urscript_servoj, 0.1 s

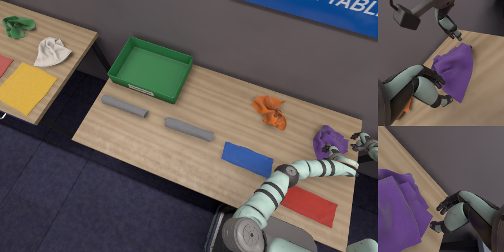R joints 93 43 -116 56 95 -28 55, 702 -261 60, 3 0 -100, 100 0 3, 27, tips 13 19 104, 18 59 106, 3 59 105. L joints 84 -4 -71 45 59 -85 103, 576 -139 57, 1 0 -100, -100 -8 -1, 28, tips 13 -19 105, 18 -60 105, 3 -59 105. Torso joints 244. Base. Camera 102 427 1122, 32 13 -94, 37 -93 0
servoj([1.6246, 0.7572, -2.0274, 0.9746, 1.6497, -0.4967, 0.9646]) # right
rq_move(169) # right
set_thumb([0.013, 0.019, 0.104]) # right
set_index([0.018, 0.059, 0.106]) # right
set_middle([0.003, 0.059, 0.105]) # right
servoj([1.4655, -0.0756, -1.2348, 0.7884, 1.0331, -1.4826, 1.7923]) # left
rq_move(166) # left
set_thumb([0.013, -0.019, 0.105]) # left
set_index([0.018, -0.060, 0.105]) # left
set_middle([0.003, -0.059, 0.105]) # left
set_torso([0.244])
set_base([0.000, 0.000, 0.0000])

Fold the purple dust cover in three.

servoj([1.5749, 0.7166, -1.9761, 0.8810, 1.7398, -0.5231, 0.8479]) # right
rq_move(168) # right
servoj([1.4837, -0.0408, -1.3389, 0.7941, 1.0805, -1.3154, 1.6586]) # left
set_thumb([0.013, -0.019, 0.104]) # left
set_index([0.018, -0.059, 0.105]) # left
set_base([0.000, 0.000, -0.0002])
